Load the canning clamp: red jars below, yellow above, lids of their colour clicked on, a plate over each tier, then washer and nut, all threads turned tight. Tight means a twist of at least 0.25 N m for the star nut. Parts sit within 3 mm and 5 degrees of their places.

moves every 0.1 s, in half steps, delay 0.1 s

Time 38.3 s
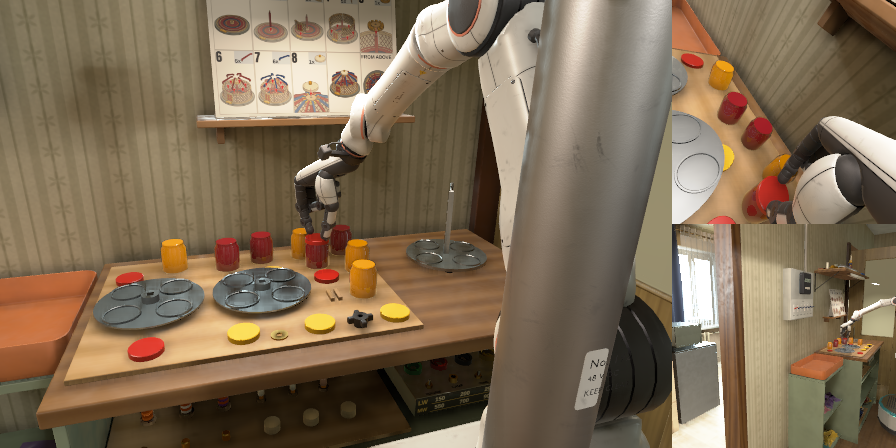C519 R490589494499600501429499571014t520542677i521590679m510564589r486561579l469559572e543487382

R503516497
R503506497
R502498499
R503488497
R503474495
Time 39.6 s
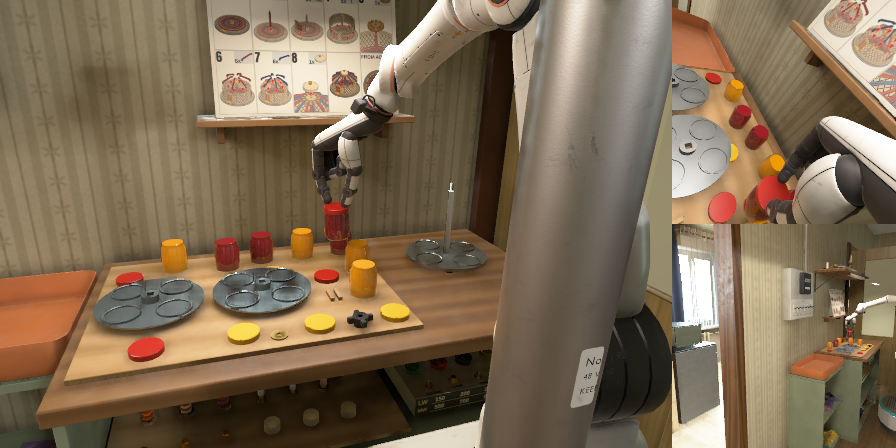C519 R505567484499600501420499560014t520543677i522591679m510564589r486561579l469559572e551480368

R594498468497476500500
R602500483497474500500
R604500497497474500500
R601508513497476500500
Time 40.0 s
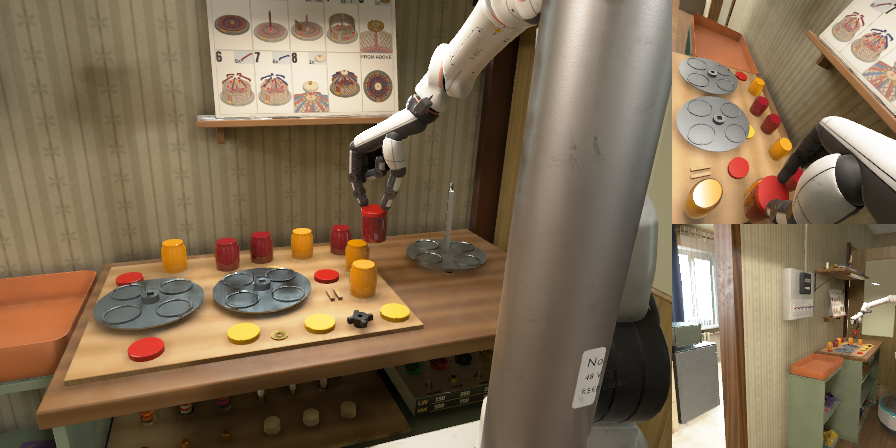C519 R526567480498600501410498544014t520543677i522591679m510564589r486561579l469559572e556480369

R596514522497476497500
R589518532497478497500
R578516535499482498500
R560514530497488500500
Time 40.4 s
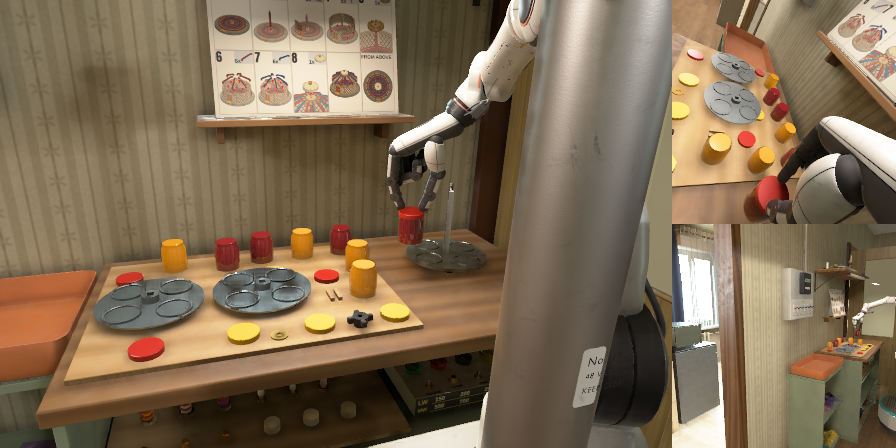C519 R543570485499600501405498530014t520543677i522591679m510564589r486561579l469559572e560484378

R537508521499492498500
R516502510
hold
R500498497
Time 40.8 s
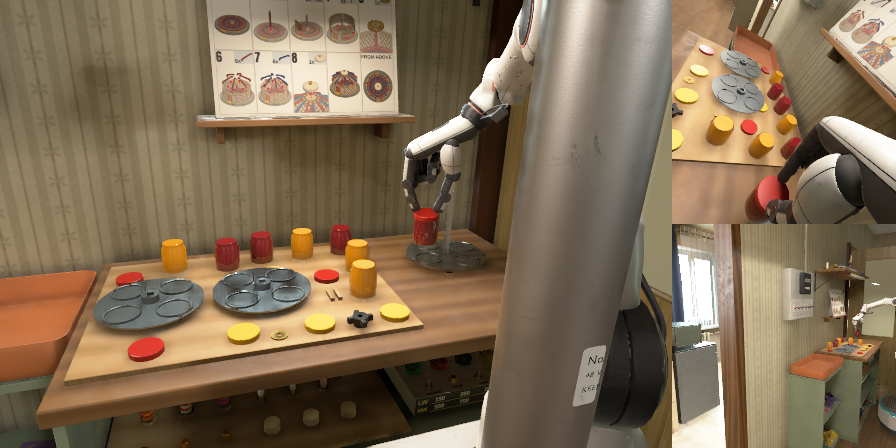C519 R550572489499600500403499526014t520543677i522591679m510564589r486561579l469559572e564489386

hold
hold
hold
hold
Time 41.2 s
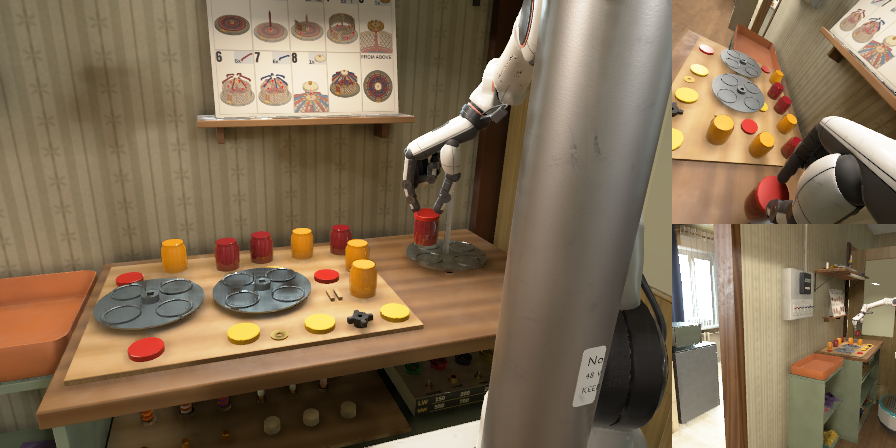C519 R550572489499600500403499526014t520543677i522591679m510564589r486561579l469559572e564489386

hold
hold
hold
R508504512
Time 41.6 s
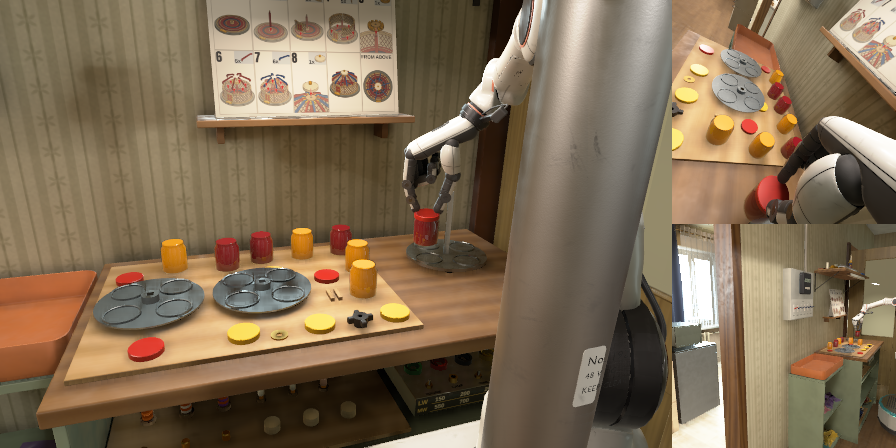C519 R550572489499600500403499526014t520543677i522591679m510564589r486561579l469559572e564489386

R514512528
R522522547
R526526557500498500500
R522524550
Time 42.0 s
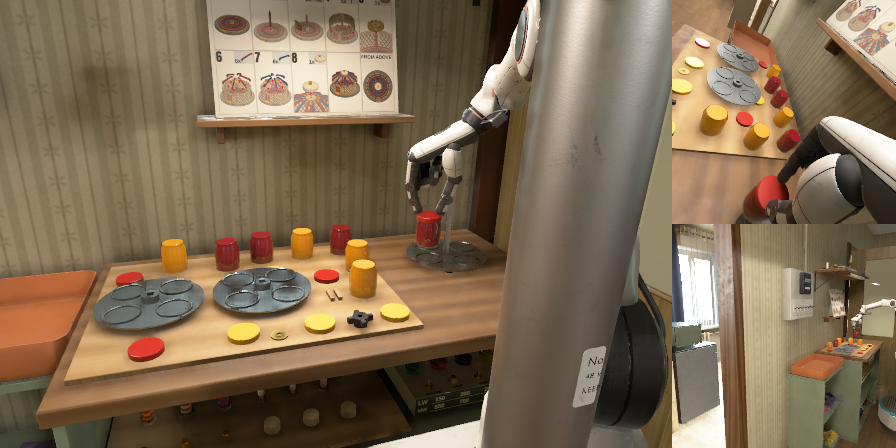C519 R554577499499600500403499525014t520543677i522591679m510564589r486561579l469559572e567496396

R513516534500500500500
R506504513
R503498503
hold
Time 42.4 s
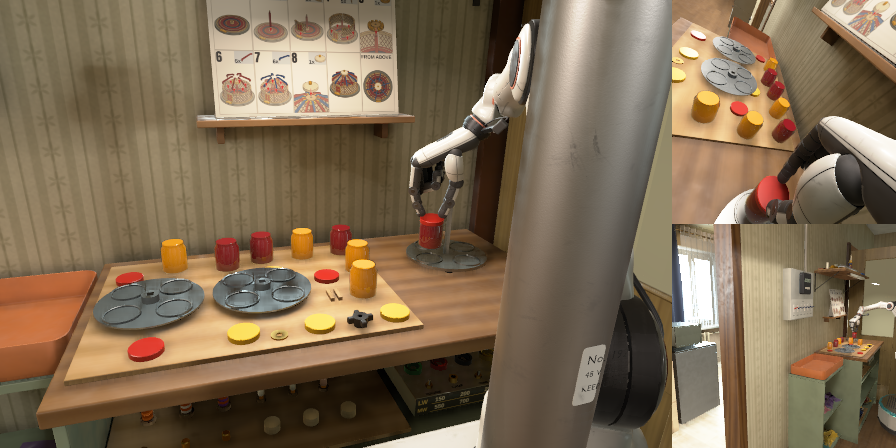C519 R556579504499600499403499525014t520543677i522591679m510564589r486561579l469559572e568500401

hold
hold
hold
hold
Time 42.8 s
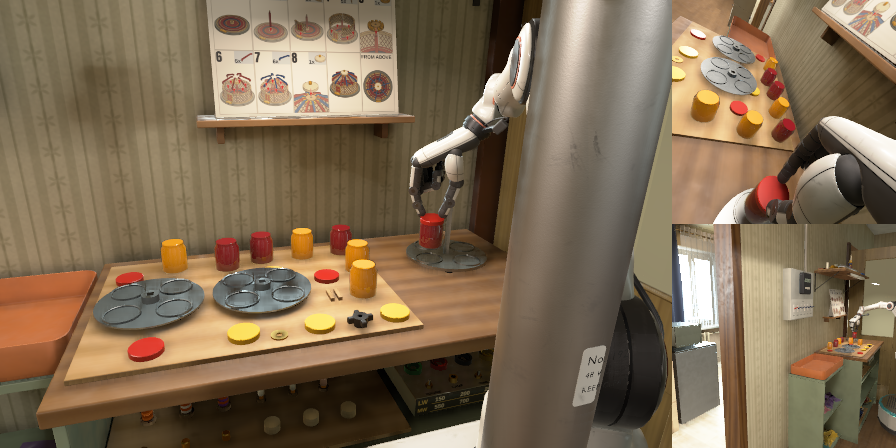C519 R556579504499600500403499525014t520543677i522591679m510564589r486561579l469559572e568500401

hold
hold
hold
hold
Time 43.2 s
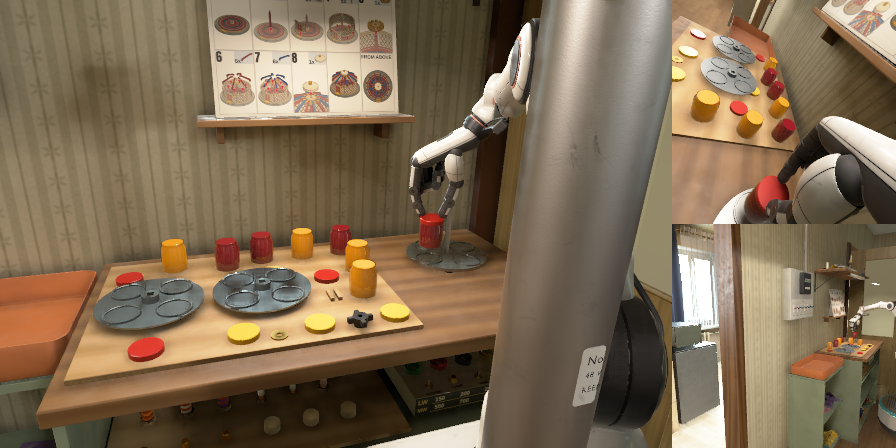C519 R556579504499600500403499525014t520543677i522591679m510564589r486561579l469559572e568500401

R500514494
R499532493
R499536493
R499526496
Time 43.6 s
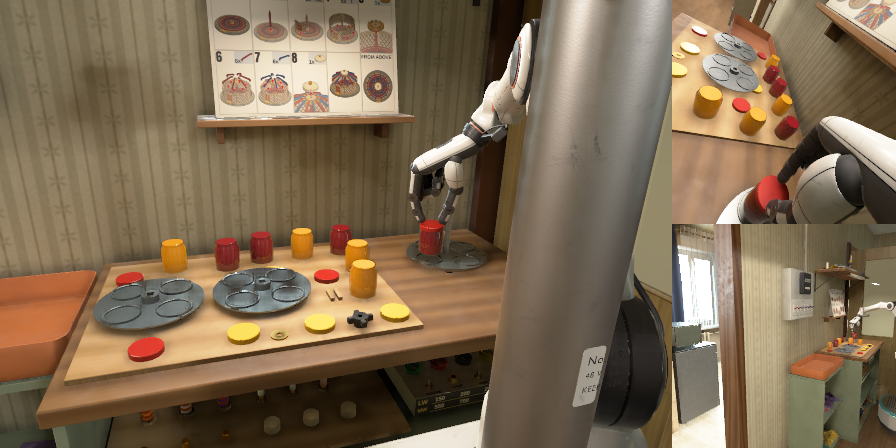C519 R556584503499600500403499525014t520543677i522591679m510564589r486561579l469559572e568500401

R501516502
R501508504
R501500504
R500498500
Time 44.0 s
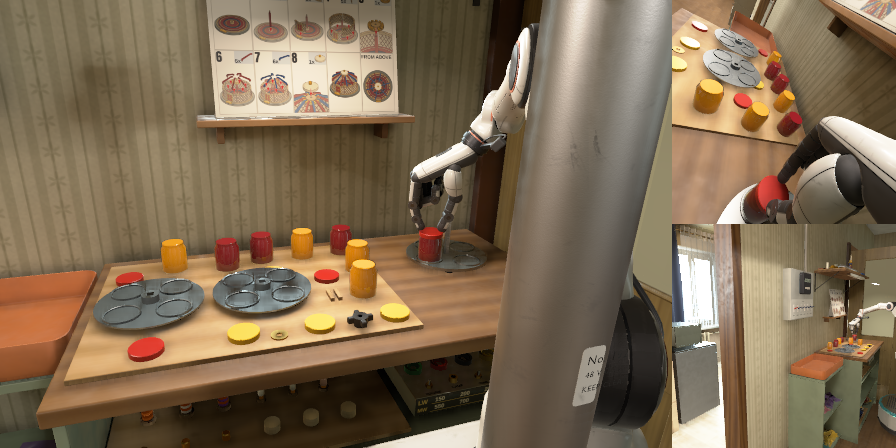C519 R556588504499600500403499525014t520543677i522591679m510564589r486561579l469559572e569502403

hold
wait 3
Rt502516495i502484495m499500503r500499502l501499502
Rt501504498i500495498m499499506r500499505l501498504
Rt501496499i500503499m500496512r500497512l501497510
